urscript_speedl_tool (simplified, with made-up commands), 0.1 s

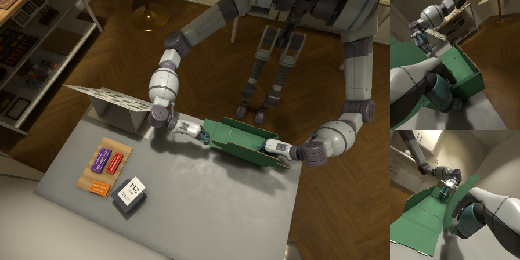R -5 942 336, 46 87 -17, 79 -49 -37, 20, tips 22 37 153, 30 78 155, 6 78 154. L 330 1007 282, -7 100 3, 92 7 -39, 29, tips 20 -26 153, 30 -76 154, 6 -76 154. Base. Camera 1893, -4 93 38, 100 5 0

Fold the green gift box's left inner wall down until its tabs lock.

right: speedl(in_tool([-0.109, 0.106, 0.104, -0.47, 0.25, -0.27]), a=5)
right: rq_move(211)
right: set_thumb([0.000, 0.000, 0.000])
right: set_index([0.000, 0.000, 0.000])
right: set_middle([0.000, 0.000, 0.000])
left: speedl(in_tool([0.000, 0.000, 0.000, 0.00, 0.00, 0.00]), a=5)
left: rq_move(225)
left: set_thumb([0.000, 0.000, 0.000])
left: set_index([0.000, 0.000, 0.000])
left: set_middle([0.000, 0.000, 0.000])
set_base([0.000, 0.000, 0.00])
